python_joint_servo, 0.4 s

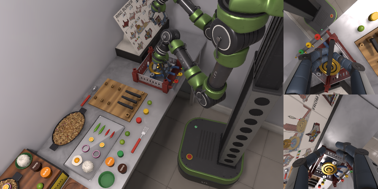R joints 25 6 114 28 -89 140, 507 -361 1071, 2 0 -100, -93 -37 -2, 25, tips 0 -21 145, 12 21 146, -12 21 147. L joints -44 1 112 -33 -103 -112, 384 -14 1018, -11 -7 -99, 82 56 -13, 6, tips 0 11 144, 12 -11 146, -12 -11 146. Torso joints 786. Base. Camera 134 847 2011, 26 -54 -80, -95 -31 -9
right.servo_j([0.435, 0.101, 1.985, 0.495, -1.550, 2.448])
right.gripper.move(0.025)
right.move_thumb(0.000, -0.021, 0.145)
right.move_index(0.012, 0.021, 0.146)
right.move_middle(-0.012, 0.021, 0.147)
left.servo_j([-0.764, 0.011, 1.951, -0.574, -1.796, -1.952])
left.gripper.move(0.006)
left.move_thumb(0.000, 0.011, 0.144)
left.move_index(0.012, -0.011, 0.146)
left.move_middle(-0.012, -0.011, 0.146)
torso.move(0.786)
base.move(0.000, 0.000, 0.000)

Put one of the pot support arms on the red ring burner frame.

right.gripper.move(0.026)
right.move_thumb(0.000, -0.022, 0.145)
right.move_middle(-0.012, 0.022, 0.147)
left.servo_j([-0.772, -0.003, 1.918, -0.561, -1.750, -1.928])
left.gripper.move(0.000)
left.move_thumb(0.000, -0.015, 0.128)
left.move_index(0.012, 0.012, 0.135)
left.move_middle(-0.012, 0.010, 0.135)
